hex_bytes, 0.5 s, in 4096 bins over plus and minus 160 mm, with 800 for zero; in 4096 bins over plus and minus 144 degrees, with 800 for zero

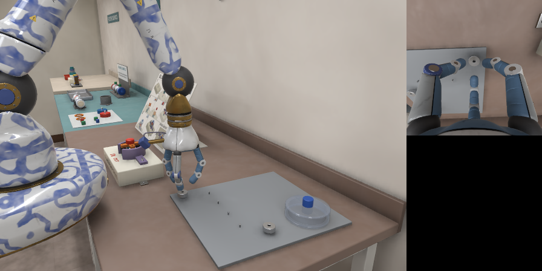R -60 354 707, 0 100 0, 15 0 99, 36, tips 0 -27 146, 22 13 146, -22 13 146. Base. Camera 411, -1 31 95, 100 2 0

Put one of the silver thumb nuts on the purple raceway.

8047FD8CD80080077FBE0800800800800800800800800800800800800
